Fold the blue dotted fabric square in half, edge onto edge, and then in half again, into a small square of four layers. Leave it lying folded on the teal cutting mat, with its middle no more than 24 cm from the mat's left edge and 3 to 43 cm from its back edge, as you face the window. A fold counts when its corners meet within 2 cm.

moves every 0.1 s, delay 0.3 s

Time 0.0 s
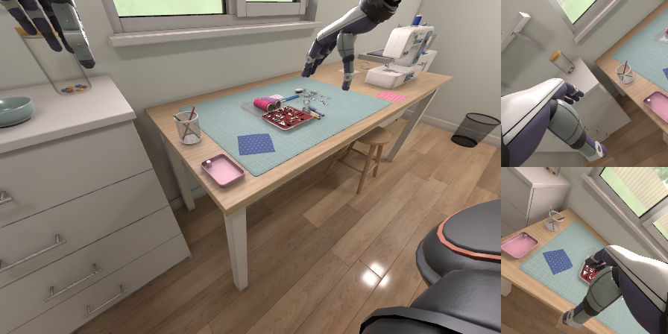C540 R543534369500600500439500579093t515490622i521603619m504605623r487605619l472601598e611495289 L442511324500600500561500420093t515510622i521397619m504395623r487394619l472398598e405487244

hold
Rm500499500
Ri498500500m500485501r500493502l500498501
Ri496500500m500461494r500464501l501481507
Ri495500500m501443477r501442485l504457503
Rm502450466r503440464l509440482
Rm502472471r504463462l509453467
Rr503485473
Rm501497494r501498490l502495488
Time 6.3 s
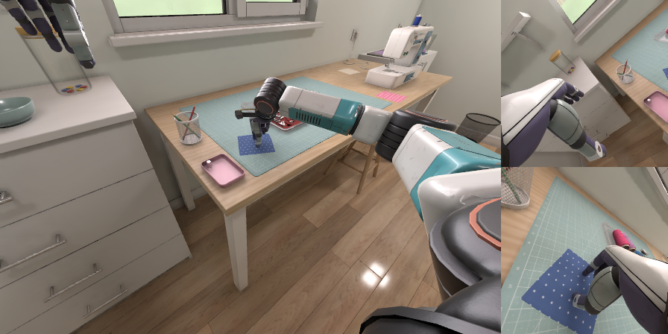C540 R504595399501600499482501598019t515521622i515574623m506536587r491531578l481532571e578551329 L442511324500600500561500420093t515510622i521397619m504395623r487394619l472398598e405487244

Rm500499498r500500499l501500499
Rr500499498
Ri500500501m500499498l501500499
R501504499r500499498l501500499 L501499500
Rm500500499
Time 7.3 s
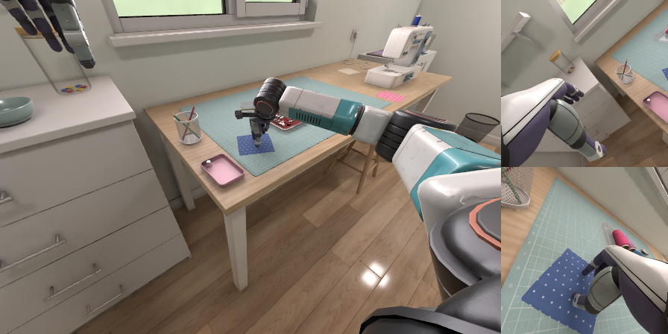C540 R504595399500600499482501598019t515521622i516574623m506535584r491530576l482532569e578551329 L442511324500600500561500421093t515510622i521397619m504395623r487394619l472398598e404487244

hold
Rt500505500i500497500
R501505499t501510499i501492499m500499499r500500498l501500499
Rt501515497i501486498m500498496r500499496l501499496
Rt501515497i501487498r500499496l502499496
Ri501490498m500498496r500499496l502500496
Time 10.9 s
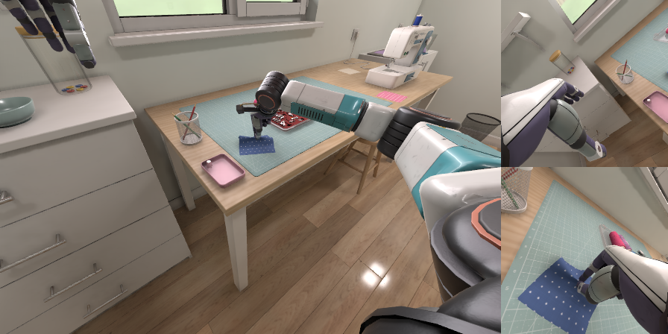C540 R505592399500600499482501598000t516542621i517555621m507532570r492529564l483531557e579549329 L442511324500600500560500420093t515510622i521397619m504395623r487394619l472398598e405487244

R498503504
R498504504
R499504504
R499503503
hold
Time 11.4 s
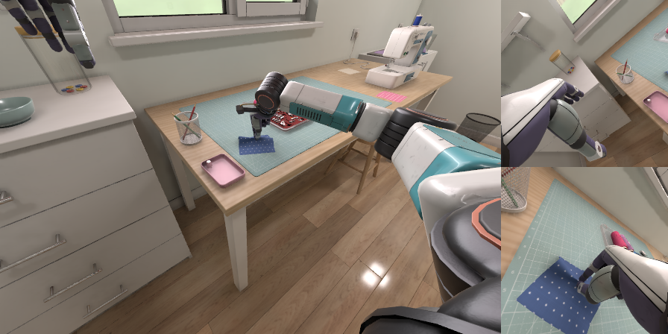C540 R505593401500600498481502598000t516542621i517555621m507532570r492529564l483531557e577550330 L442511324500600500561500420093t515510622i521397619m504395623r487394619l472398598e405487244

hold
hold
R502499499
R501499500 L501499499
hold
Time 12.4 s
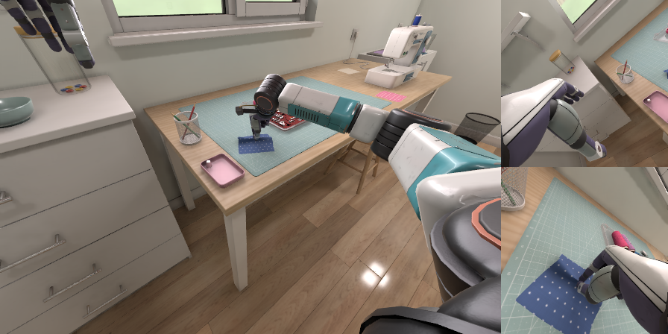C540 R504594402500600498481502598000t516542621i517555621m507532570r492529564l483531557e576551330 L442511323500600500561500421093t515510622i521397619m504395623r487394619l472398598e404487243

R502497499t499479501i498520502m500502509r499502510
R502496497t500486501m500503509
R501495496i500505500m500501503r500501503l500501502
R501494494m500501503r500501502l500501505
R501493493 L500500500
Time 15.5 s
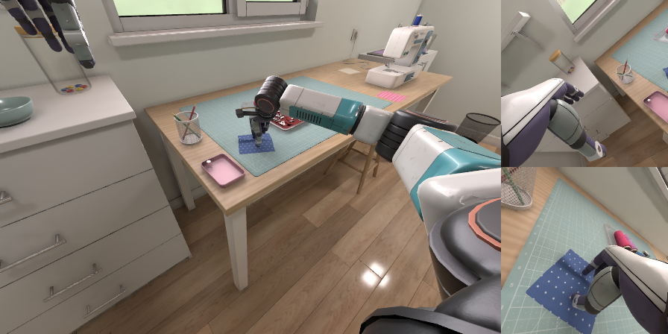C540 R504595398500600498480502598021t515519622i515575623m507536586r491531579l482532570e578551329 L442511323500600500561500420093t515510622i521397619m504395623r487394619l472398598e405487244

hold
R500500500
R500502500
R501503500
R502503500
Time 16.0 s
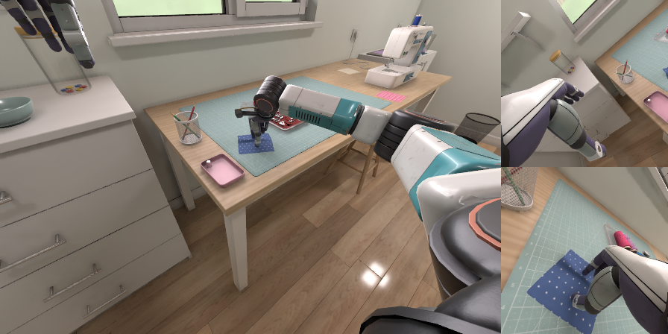C540 R503595398500600498479502598021t515519622i515575623m507536586r491531579l482532570e578551329 L442511324500600500561500421093t515510622i521397619m504395623r487394619l472398598e405487244

R501504500
R501504500
hold
R501505499
Rt499501499
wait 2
Rt500501500i500501499
hold
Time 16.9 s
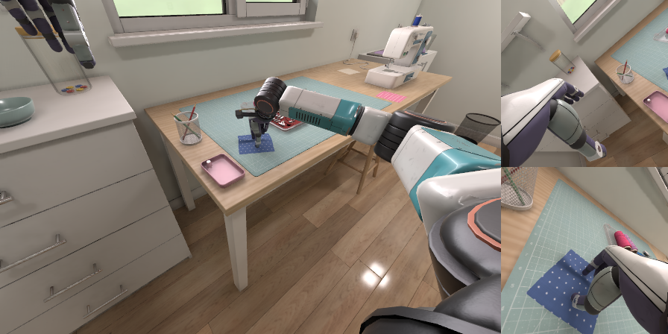C540 R503595399500600498479502598021t515520621i515575623m507536586r491531579l482532570e578551329 L442511324500600500561500420093t515510622i521397619m504395623r487394619l472398598e405487244

Rt500500501
R501505499500500500500
Rm500500499r500500498l500500499
R501506500t501501500i500499501r500499497
R501506500m500500498
Rt500501500l501500499
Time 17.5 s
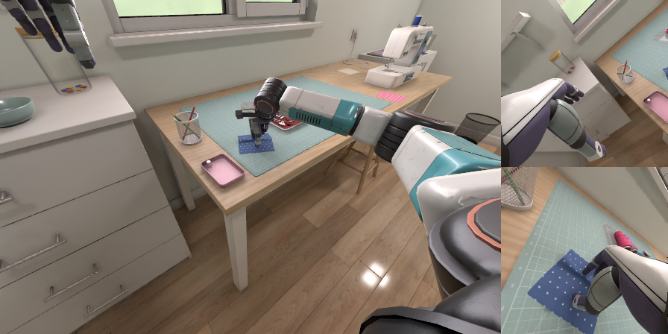C540 R503595399499600499479501598021t515520622i515576622m507536586r491531579l482532570e578551329 L442511324500600500561500420093t515510622i521397619m504395623r487394619l472398598e405487244

Ri500499500
Rt500503500i500499500
Rt500505500i500497500
R500505499t501509499i501491499m500499498r500500497l501500499 L500500500
R501506500t502514497i502486498m500498496r500499496l501499496 L500500501
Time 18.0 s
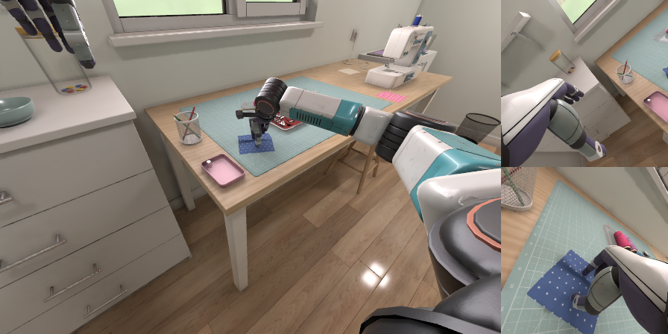C540 R504595399499600499480501598020t515520622i515575623m507536584r491531576l482532568e578551329 L442511324500600500561500420093t515510622i521397619m504395623r487394619l472398598e405487244

Rt502514497m500498496r500499496
Ri501490498m500498496r500499496l502500496
Rm500499496r500499496l501500496
Rt500502500i501493499m500499496r500499496l501500496
R499500500500500500500m500499496r500499496l501500496
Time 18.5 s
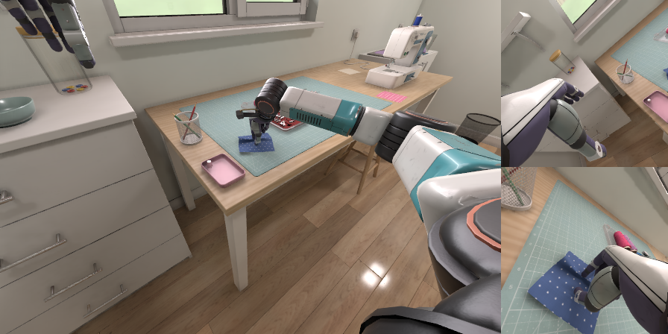C540 R504596399499600499480500598003t516533619i516567622m507534580r492530573l483531564e578551329 L442511324500600500560500420093t515510622i521397619m504395623r487394619l472398598e405487244

Rt500502500i501494499m500499496r500499496l500500497
Rt500503500i500496500m500499496r500500496l500500498
Ri500497500m500500496r500500496l500500499
Rt500503499i500496499m500500497
Rt499504500i500496499m500500497r500500497 L500500500
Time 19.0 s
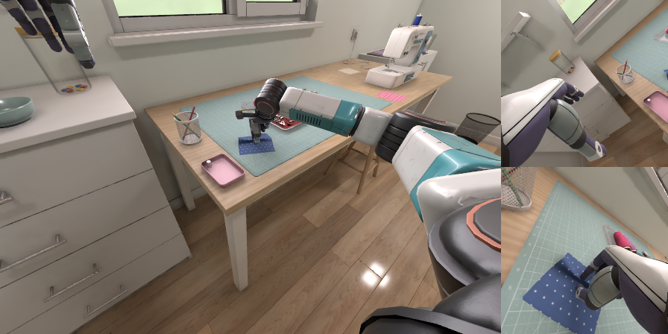C540 R503596399499600500480500598000t516536619i517559621m507532574r492528567l483531558e578551329 L442511323500600500561500420093t515510622i521397619m504395623r487394619l472398598e405487244

Rt499501501i500499500m500500499r500501498
R501499500t499498502i499503501m500500502r500501499l501500502
Rt500499501i500501500m500501505r500501502l501500504
Rt500500501m500501506r499501503l500500506
Rt500500501m500501506r499501504l500500506
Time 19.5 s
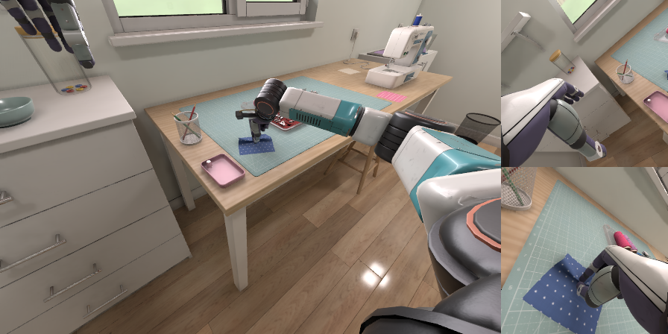C540 R503596399499600499480500598000t516540619i517556621m507532570r492529565l483531557e578551329 L442511324500600500561500420093t515510622i521397619m504395623r487394619l472398598e405487244

Ri500501500m500501506r499501504l500501506
Rt500499501l500500504
R500500500499500500500t499494501i499506501r500500502l500500504
R500500500498500500500t499486501i498513502m499501505r500501503l500501505
Rt499481501i498517502m499503507r500501503l500502506
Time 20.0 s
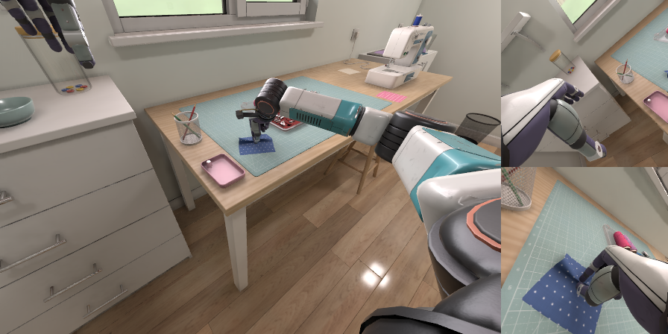C540 R504595399499600499480500598000t516539621i517557621m507534579r491530572l483531564e578551329 L442511324500600500561500420093t515510622i521397619m504395623r487394619l472398598e405487244

Rt500482501i499513501m500501504r500501503l500502504 L501499499
R500501499t500488500i500510500m500501503
R499501500t500496500i500507500r500500501l500500502
Rt500500501i500507500l500500501
R499501500t500502500
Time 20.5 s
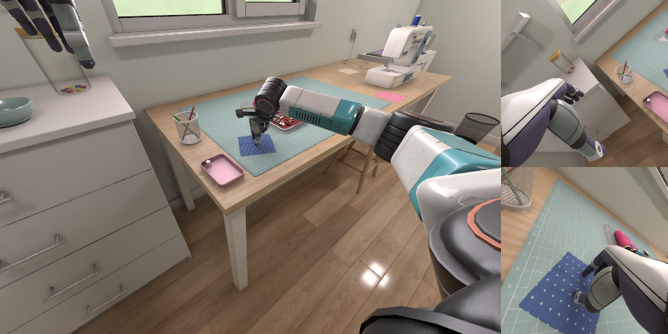C540 R503595399499600498480502598018t515521622i515572623m506536586r491532577l482532569e578551329 L442511324500600500561500420093t515510622i521397619m504395623r487394619l472398598e404487244

hold
R500501500
R501501500t501505499i500496500m500500499r500499499
Rt501509499i501490500m500499497r500499496l501500498
R501502500t501512498i501486499m500498496l502499496
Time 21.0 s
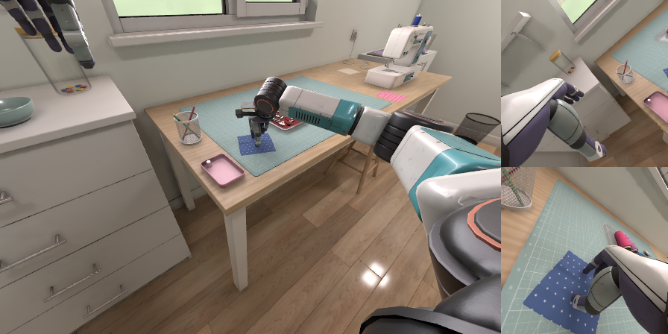C540 R503595399499600498479502598023t515519622i515578623m506536587r491532578l482532570e577551329 L442511324500600500561500421093t515510622i521397619m504395623r487394619l472398598e404487244

Rm500498496r500499496
Rt499492501i499504500m500501502r500500502l500501502
Rt499489502i499509500l500501502
Ri499511501l500501502
Ri499509500l500500502
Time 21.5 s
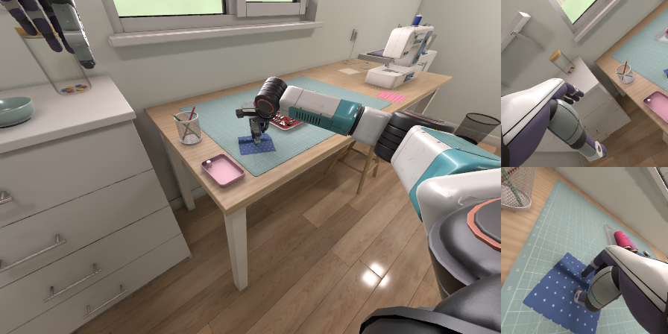C540 R503595399499600498480502598007t516529620i516568622m506534583r492531575l483531567e578551329 L442511324500600500561500420093t515510622i521397619m504395623r487394619l472398598e405487244

Ri499507500
Rt500497500
Ri500505500
hold
Rt500497501
Ri500504499
R500501500
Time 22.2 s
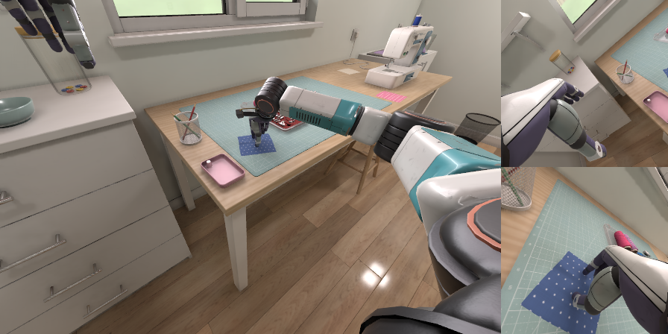C540 R503595399499600498480502598022t515519622i515577623m506536586r491531578l482532570e578551329 L442511324500600500561500420093t515510622i521397619m504395623r487394619l472398598e405487244

R500499499t500501500i500506499
R500497498t501510499i501496500m500500499r500500498l501500499
R501496498501499499500t501514497i501489500m500498496r500499496l501499497 L500499499
R503497497t501514497i501486500m500498496r500499496l502499496 L500499500
R504499495500499499500t499493501i499500500m500501502r500500501l500501502
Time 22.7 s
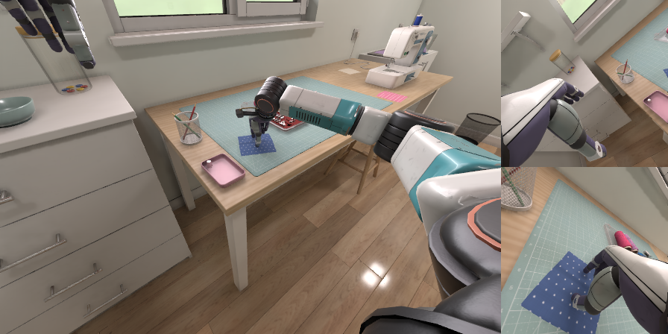C540 R503595399499600498480502598022t515521622i515581622m506536586r491531578l482532570e578551329 L442511324500600500561500420093t515510622i521397619m504395623r487394619l472398598e405487244

R503500496t499488502m500501503l500501502
R502500498m500501503
Rm500501501l500501502 L500500500
R500500499
R499500499 L500500499
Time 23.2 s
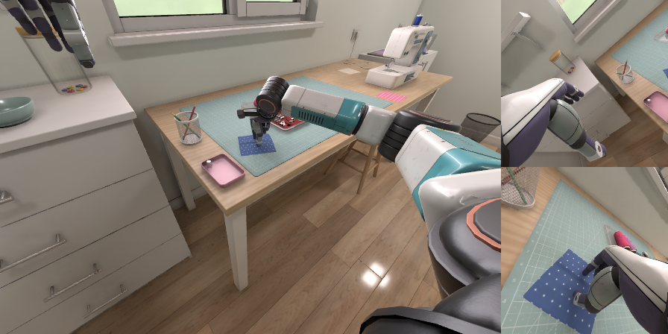C540 R505595397501600498478502598019t515521622i515575623m507536586r492531578l482532569e579550328 L442511324500600500560500420093t515510622i521397619m504395623r487394619l472398598e405487244

Rl500500501
hold
R500500500
R500502500
R500503500
hold
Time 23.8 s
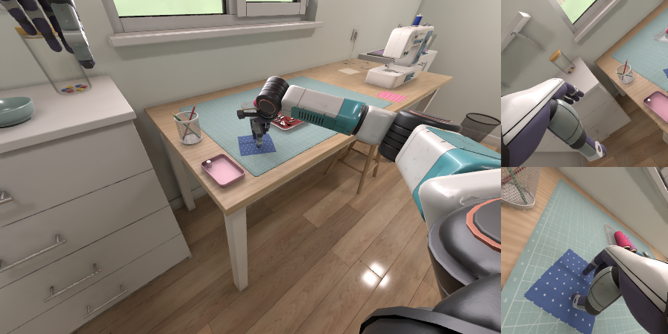C540 R505595397501600498478502598022t515519622i515576623m507536586r492531578l482532570e579550328 L442511324500600500561500420093t515510622i521397619m504395623r487394619l472398598e404487244

R500502499
R500503499
R500504500t501500500
Rt501501500r500500499
Rm500499499r500500498l501500499
R501505499m500499498
Rr500500498
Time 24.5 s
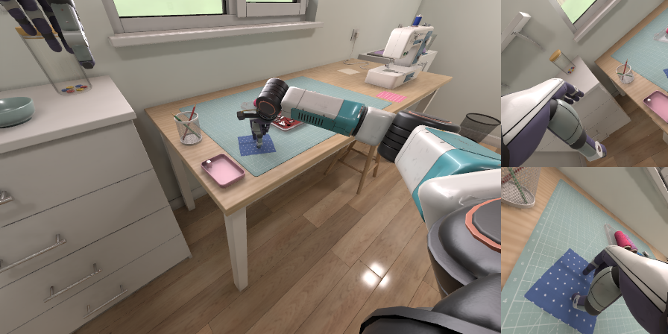C540 R504595397501600498478502598022t514519622i515576623m507536586r492531578l482532570e579551329 L442511324500600500561500420093t515510622i521397619m504395623r487394619l472398598e404487244

hold
hold
Rt501503500i501497500m500500499r500499498l500500499
R500504499500500500500t501505499i501496500m500499497r500499496l501499497
Rm500498496r500499496l501499496
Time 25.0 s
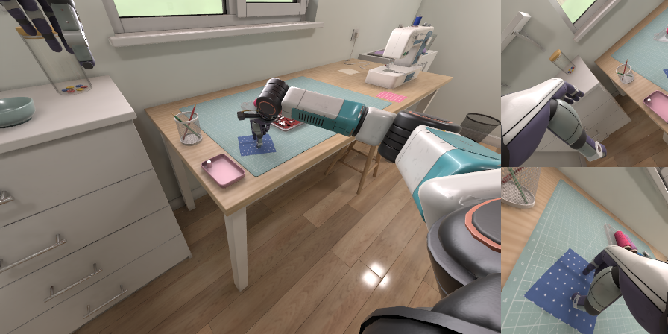C540 R505595397500600498478502598021t514519622i515576623m507536585r492531577l482532569e580551328 L442511324500600500561500420093t515510622i521397619m504395623r487394619l472398598e405487244

R501505500t500504500i500495500m500498496r500499496 L500500501
R500505500500500499500t500503500m500499496r500499496l501500498 L499500501
R499505499i500496500r500499496l501500498
Rt500503500i500495500m500500498r500500497
Rt501504500r500500497
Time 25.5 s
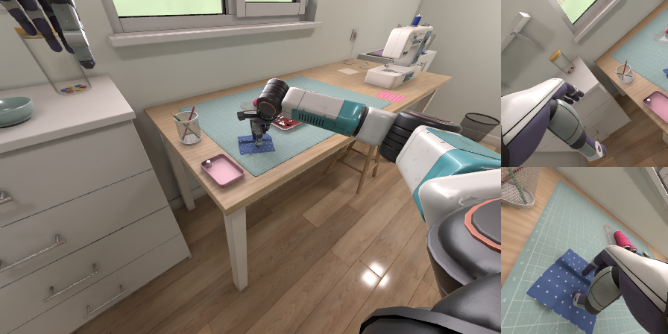C540 R504595398500600499478501598016t515523621i515574623m507534580r492530572l483531564e579551328 L442511324500600500561500421093t515510622i521397619m504395623r487394619l472398598e405487244

Rt501505500i501495500m500500499 L500499500
R501505499t501506499i501494499 L501499500
hold
Rt501504500i500497500r499500499
Rt500502500i500497500m500500501l500500501 L500500500
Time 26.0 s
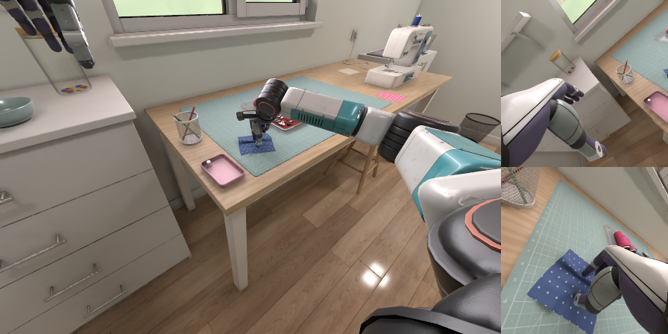C540 R504595397501600499478501598013t514524621i515571623m507534577r492529570l483531562e579551329 L442511324500600500561500421093t515510622i521397619m504395623r487394619l472398598e405487244

hold
Rt500501500i500496499
Ri500497500m500500501r500501500l501500502
Rt500498501i501500500m500501503r500501502l501501502
R501504499t500492501i500505500m500501505r500500504l500502504
R501503499500500500500t500489501i500508500m499502507r500500505l500501505
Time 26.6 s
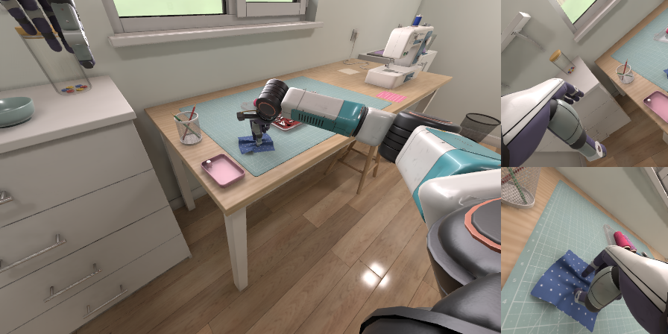C540 R504595397500600500478500598008t515528621i515570623m507534578r492529570l482531563e580551328 L442511324500600500561500420093t515510622i521397619m504395623r487394619l472398598e405487244

Rt500488501i500509500m499502506r500501504l500501504
Rt500488501i500508499m500501503r500501503
Rt500489501i500506499m500501501l500501502
Rt500490501i500505499
Rt500494501i500506500l500500502
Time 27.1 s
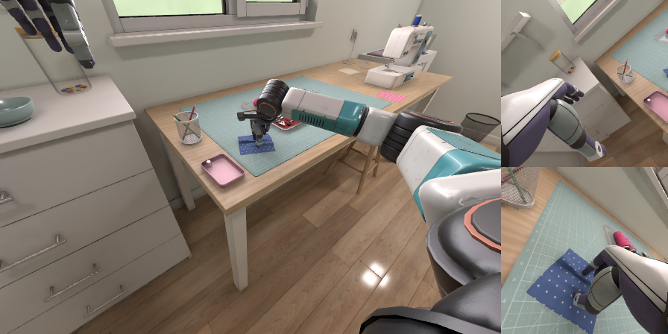C540 R505595397500600500478500598020t515521621i515577623m506536586r492531577l482532568e580551328 L442511324500600500561500420093t515510622i521397619m504395623r487394619l472398598e405487244

Rt500504500i500497500m500499499r500500499l500499500
Rt500509499i500489500m500498496r500499496l501499497
Rt501511499i501487500m500498496
Rt501511498i501490499m500498496r500499496l502500496
Rt500503501i500496500m500498496r500499496l502500496
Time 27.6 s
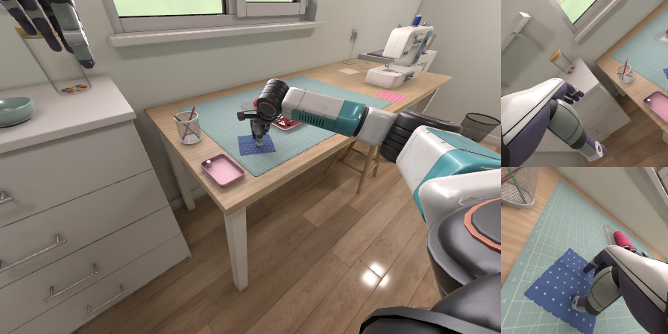C540 R505595397500600500478500598021t515520621i515578623m506535585r492531577l482532568e580551328 L442511324500600500561500420093t515510622i521397619m504395623r487394619l472398598e405487244

Rt499496502i500501500m500499496r500499496l501499496
R500503498m500500498r500500497l500499500
Rt499497501i500499500m500501502r500501501l499500504 L500500500
Rm500502504r499501503l500501505 L500500501
R501503499m500501503l500501504
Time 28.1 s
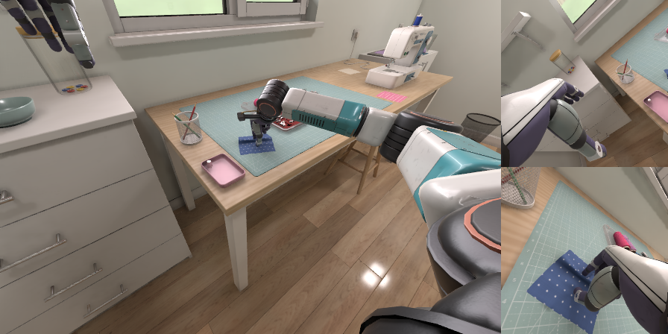C540 R505595398500600500478500598010t516529621i515574623m506533579r492529571l483531563e580551328 L442511324500600500561500420093t515510622i521397619m504395623r487394619l472398598e405487244

R501502499499499499500t500494501i500502500m500501503r500501502
R501500499t500489501i500505500m500501503r500501502l500501502
R500498499t499486501i499507500m500501503r500501503l500501502
R500497500t499488501i499507500m500501503l500501502
R499495500i500504500l500501502
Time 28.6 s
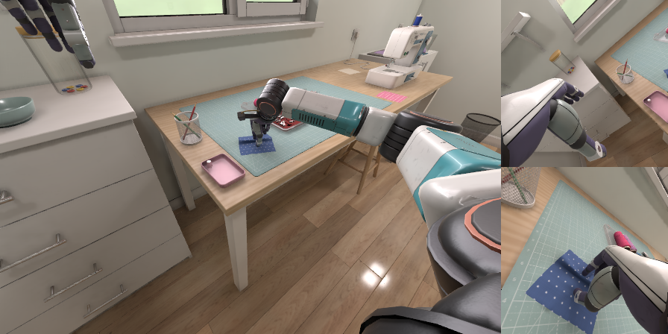C540 R505595397501600499478501597018t516522622i515576623m507535585r492531576l482532568e580551328 L442511324500600500560500420093t515510622i521397619m504395623r487394619l472398598e405487244

R499494499t500498500i500501500l500500502
L500500500
Ri500499500
hold
R500499500
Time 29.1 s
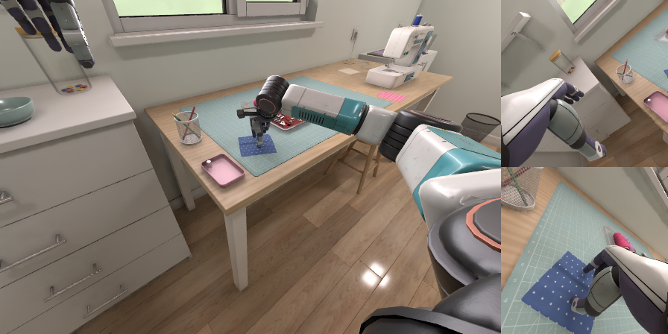C540 R504593397501600499478501597030t515514622i515582623m507536587r491532579l482532570e580550328 L442511324500600500561500420093t515510622i521397619m504395623r487394619l472398598e405487244

Rt500502500i500501500
R501500499500500501500t500504500i500498500
R502500497500501501500t500504500i500494500
R501500497i500492500
R499501498i500499500 L499500500
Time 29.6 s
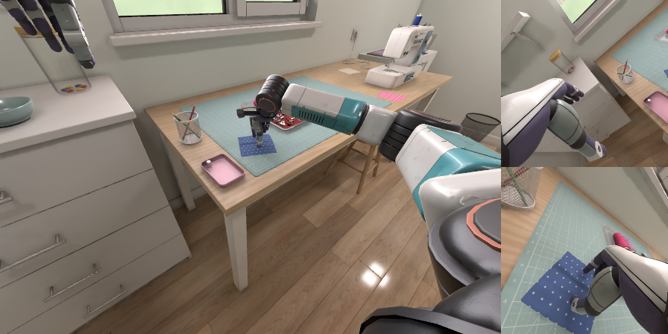C540 R505593397500600499478501597028t515515622i515581623m507536587r491532579l482532570e580550328 L442511324500600500561500420093t515510622i521397619m504395623r487394619l472398598e405487244

R500501498t500501500i500499500
R500501498t500502500i500498500 L501499499
R501501499t500502500
Rt500501500i500496500
Rt500503500i500499500
